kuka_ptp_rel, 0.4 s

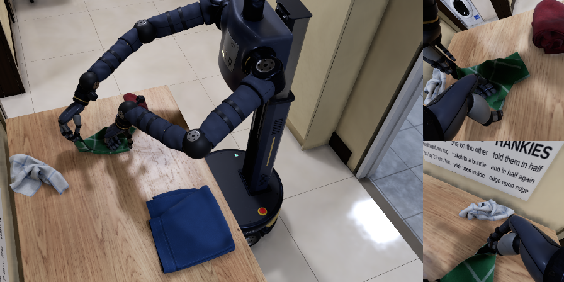R joints 74 9 -89 47 78 -32 36, 727 30 868, -3 41 -91, 98 19 5, 0, tips 13 42 125, 21 50 126, 5 52 127, -13 47 122, -28 49 109. L joints 70 28 -89 87 65 -60 21, 552 67 823, -19 17 -97, -73 63 26, 41, tips 15 -19 124, 21 -74 125, 4 -75 125, -12 -76 122, -27 -78 110. Torso joints 695. Base. Camera 628 1166 2046, -25 -62 -74, -95 31 6

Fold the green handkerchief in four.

L: PTP_REL {A1 0.02, A2 -0.01, A3 0.02, A4 -0.07, A5 0.06, A6 -0.01, A7 -0.08}
L: GRIP(44.1)
L: SET_index({index_x 0.2, index_y -3.7, index_z 0.9})
